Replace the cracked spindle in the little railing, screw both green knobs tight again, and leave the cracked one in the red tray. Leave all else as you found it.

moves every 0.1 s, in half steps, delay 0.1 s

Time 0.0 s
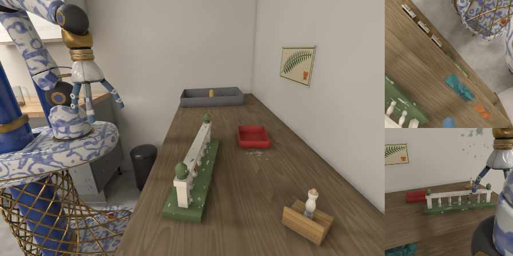C522 R423542396500600500471499596142t500418647i571541647m429541647e353454429

hold
R500494500
R500482500e500482500
R500468500e501464502
R500456500e500456500
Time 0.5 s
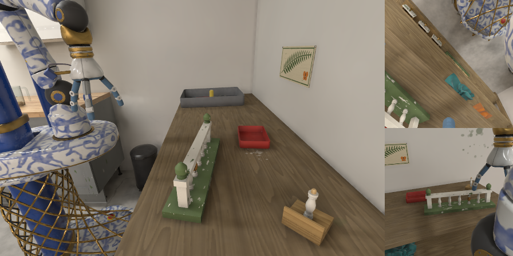C522 R423539396500600500471499596142t500418647i571541647m429541647e353453429

R500446500e496458498
R500448500e496458498
R500456500e500458500
R500460500e501458502
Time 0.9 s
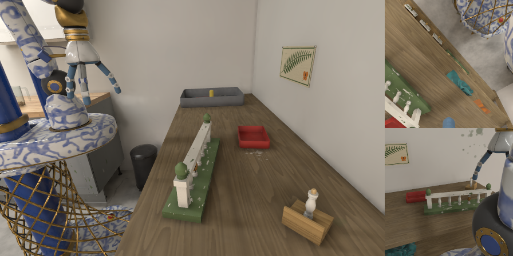C522 R423527396500600500471499596142t500418647i571541647m429541647e352441429

R500462500e503458500
R500462500e503458500
R500470500e506458500
R500486500e504474502
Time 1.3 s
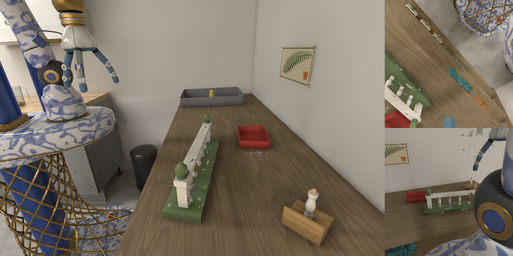C522 R423519396499600500471499596142t500418647i571541647m429541647e353432429

hold
hold
hold
hold
